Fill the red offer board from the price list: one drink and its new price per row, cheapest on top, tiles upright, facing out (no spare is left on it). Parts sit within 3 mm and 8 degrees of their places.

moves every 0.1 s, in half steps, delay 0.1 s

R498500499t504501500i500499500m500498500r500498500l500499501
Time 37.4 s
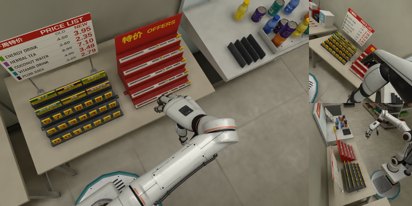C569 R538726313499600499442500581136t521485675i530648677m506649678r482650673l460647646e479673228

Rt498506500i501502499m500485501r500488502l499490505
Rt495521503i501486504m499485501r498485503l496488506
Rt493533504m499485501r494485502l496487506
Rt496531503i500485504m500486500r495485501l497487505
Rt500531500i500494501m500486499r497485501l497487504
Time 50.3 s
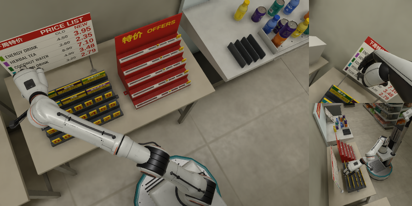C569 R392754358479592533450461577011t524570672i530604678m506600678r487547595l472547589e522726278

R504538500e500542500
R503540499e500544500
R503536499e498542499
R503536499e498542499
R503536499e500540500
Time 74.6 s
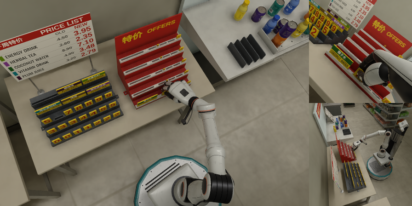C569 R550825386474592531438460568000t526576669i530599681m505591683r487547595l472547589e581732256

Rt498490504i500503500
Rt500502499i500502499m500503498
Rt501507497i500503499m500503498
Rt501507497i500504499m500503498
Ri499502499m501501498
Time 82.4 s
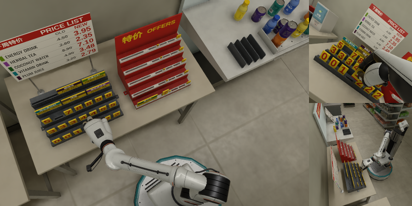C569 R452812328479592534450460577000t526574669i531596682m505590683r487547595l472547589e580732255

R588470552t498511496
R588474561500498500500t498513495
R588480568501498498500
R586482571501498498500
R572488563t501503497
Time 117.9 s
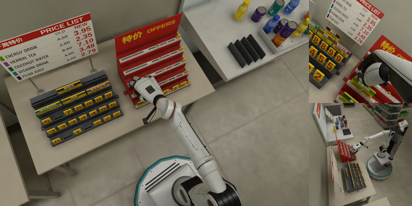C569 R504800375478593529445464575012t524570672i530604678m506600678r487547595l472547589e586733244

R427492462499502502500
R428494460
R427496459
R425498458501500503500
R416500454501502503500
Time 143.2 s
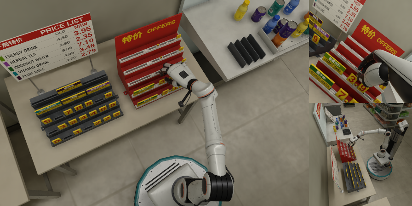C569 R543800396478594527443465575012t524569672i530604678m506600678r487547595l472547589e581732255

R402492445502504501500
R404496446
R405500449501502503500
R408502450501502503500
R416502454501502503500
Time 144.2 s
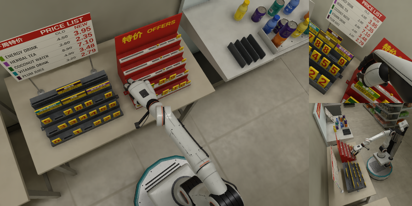C569 R498800371480593531448463577012t524569672i530604678m506600678r487547595l472547589e588733244

R440510467
R438512467499500502500
R438514467499502502500
R434518467
R427522463501502503500
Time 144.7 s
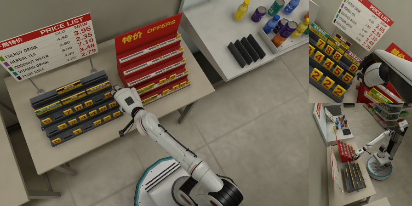C569 R481803363480593532449462577012t524569672i530604678m506600678r487547595l472547589e587733249

R429530462
R440534467
R459538479
R484542492
R498540499
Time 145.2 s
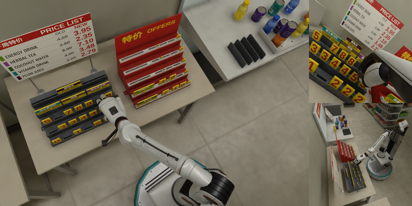C569 R464812354480592533450461578012t524569672i530604678m506600678r487547595l472547589e580732256

R504528502
R503514499
R503506499
hold
hold
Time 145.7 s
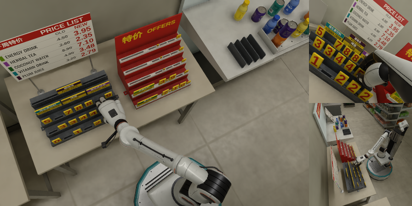C569 R464819354479592533450461578012t524569672i530604678m506600678r487547595l472547589e578732257

hold
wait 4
R503498499t502508496i501494501m499493501
Ri502494501
Ri501494501m500493501
R502498501t501504498i500494500m500493501
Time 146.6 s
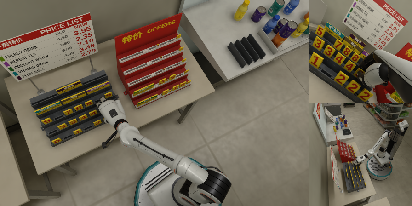C569 R464818354479592533450461578001t525575669i531599679m505595680r487547595l472547589e578732257

Rt501506497i500494500
Rt502508497i500494501m500493501
Rt502510495i500494500m501491499
Rt502512494i499494500
Rt502513493i499491499
hold
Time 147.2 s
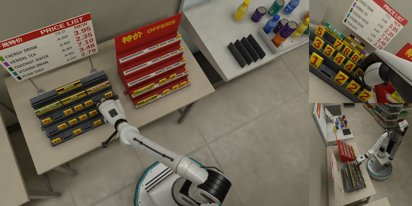C569 R464818354479592533450461578000t526576669i531597681m505593683r487547595l472547589e578732257

hold
R501482498
R502464496
R506450492
R514452489t499502499
R534450489t499503497
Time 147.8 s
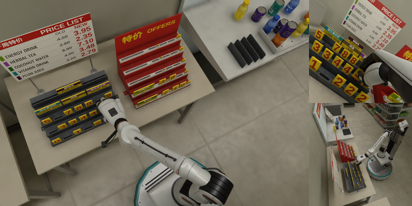C569 R464812353479592533450461578000t527576669i531596682m505591683r487547595l472547589e580732255

R557452491500498500500t498505496m500494498
R577454505t498508495
R586458520t497511495
R585464531498498499500t497514494
R579472535
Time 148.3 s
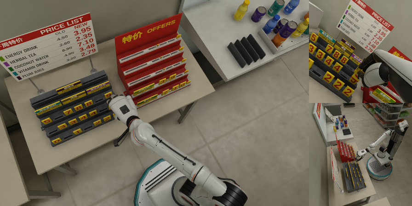C569 R480800354478592533450461577000t525574669i531594681m505589682r487547595l472547589e593734245

R573476537
R571480538499498497500
R568480539
R569480541
R572482545501498498500
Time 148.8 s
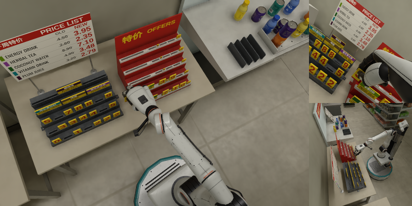C569 R499794363478592531448462576000t525575669i531596682m505591683r487547595l472547589e594735237

R574484546
R583484550501498498500
R589484555
R593484557501498498500
R596488558499498497500
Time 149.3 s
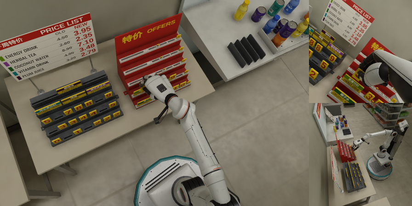C569 R520789377477592530446462575000t525575669i531596682m505591683r487547595l472547589e587735236

R594492558499498497500
R596494558499498497500
R596498558501498498500
R594502559501498498500
R594510559
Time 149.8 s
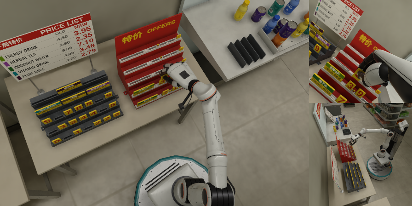C569 R546786392477593529444462574000t525575669i531596682m505591683r487547595l472547589e581733249

R590514558498498499500
R580520551
R566528544
R546536535501500498500
R527540523
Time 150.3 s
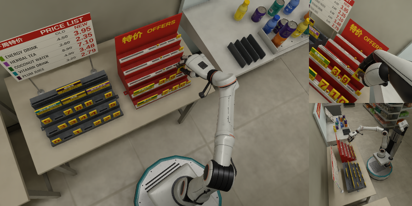C569 R568791407476593528442463573000t525575669i531596682m505591683r487547595l472547589e584733268

R507546510
R492548498
R489540495
R495528497
R499520497
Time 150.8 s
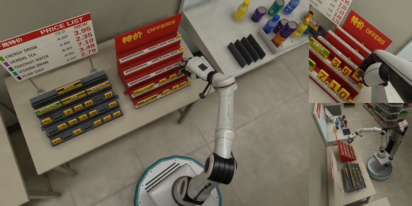C569 R570803410476593528442463573000t525575669i531596682m505591683r487547595l472547589e585734273

R501512498
R501506498
R500504500
hold
hold
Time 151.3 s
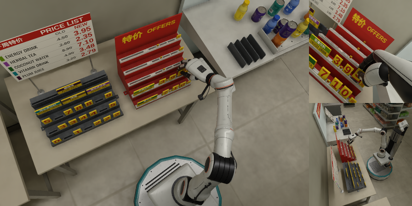C569 R570807410476593528442463573000t525575669i531596682m505591683r487547595l472547589e585734274

hold
hold
hold
R498500495
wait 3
R498498499500502500500
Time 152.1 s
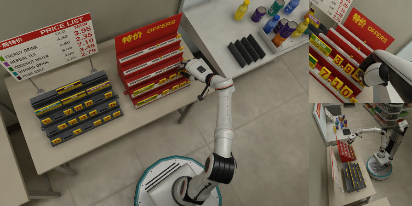C569 R570807410477593528442463573000t525575669i531596682m505591683r487547595l472547589e585734273

R496502500502508501500
R495506502503510504500
R497508501
R501510498
R499510497
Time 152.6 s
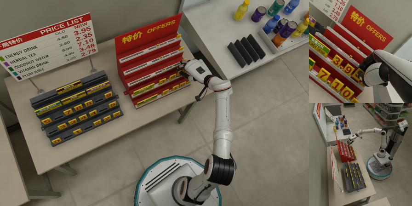C569 R569809410477592530446462575000t525575669i531596682m505591683r487547595l472547589e585734272

R498510499
R498510499
R501510498
R501510498
R501508498
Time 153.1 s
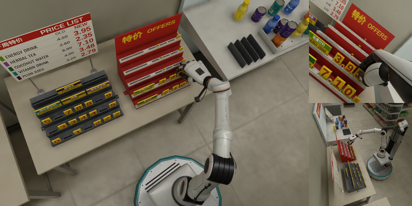C569 R569812410477592530446462575000t525575669i531596682m505591683r487547595l472547589e585734273

R500504500
hold
hold
R499500497
Rt500493504i500503500m500505500
Rt499487506i500505500m500508500
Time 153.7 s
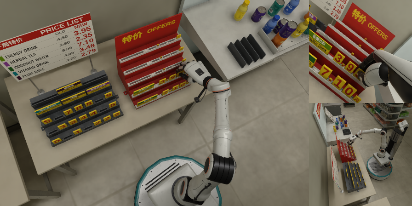C569 R569813410477592530446462575000t525576669i531596682m505591683r487547595l472547589e585734273

Rt499483507i500506500m500507499
Rt500491503i500504499
Rt500503498i500505499m500502498
Rt500508497i499505499m501502498
Rt500507497i499504499m501502498
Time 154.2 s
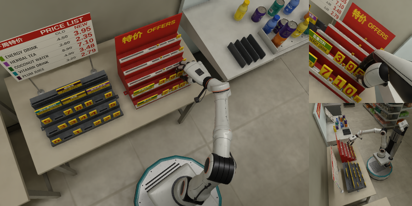C569 R569813410477592530446462575018t524562675i531603681m505599681r487547595l472547589e585734273

Rm501501498
Ri500500499
Ri500499499m500500499
Ri500498499
Ri500498499
hold
R501496498
R501480498
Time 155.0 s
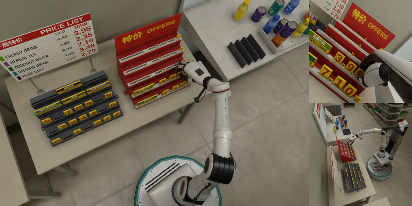C569 R569813410477592530446462575012t524569672i530604678m506601678r487547595l472547589e585734273

R498462499
R493454497
R484456492
R465462486
R442466477
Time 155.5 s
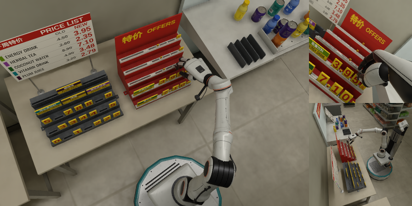C569 R567803409477592530446462575012t524569672i530604678m506601678r487547595l472547589e584734270

R421472470
R412474467
R402478463502502501500
R397482461
R398486459
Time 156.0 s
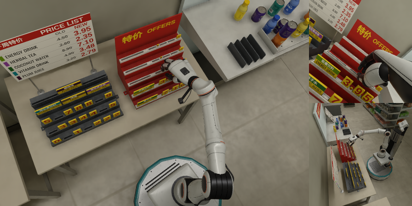C569 R544797401477592531447462576012t524569672i530604678m506601678r487547595l472547589e581732258

R400488460
R398488459
R400490460500500500500
R396490458
R398490459501500503500
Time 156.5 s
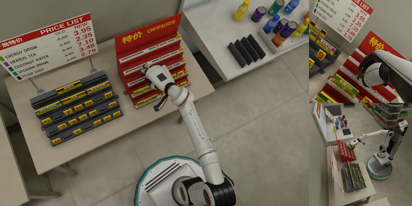C569 R516794390479593531447462576012t524569672i530604678m506601678r487547595l472547589e582733250

R401492460
R407494463
R408494466499502502500
R408494466
R406494465
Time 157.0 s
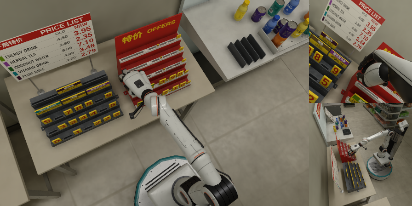C569 R490793380479592532448462577012t524569672i530604678m506601678r487547595l472547589e583732252

R402494465
R394496461
R396496462
R396496462501502503500
R397496465
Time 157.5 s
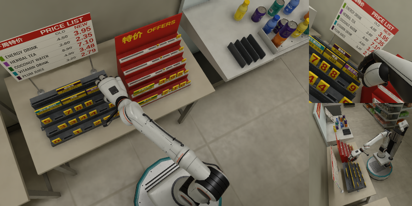C569 R462792371479592532449462577012t524569672i530604678m506601678r487547595l472547589e576733259

R395496464
R399498466
R397498465
R398500463502500501500
R398500463
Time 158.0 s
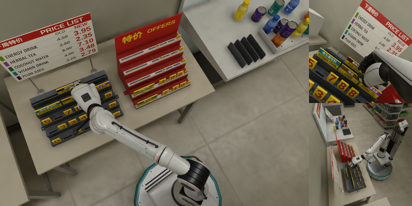C569 R433791361480592533449462577012t524569672i530604678m506601678r487547595l472547589e560736267

R400504464
R402508465501500503500
R408512466
R420516469
R435522474
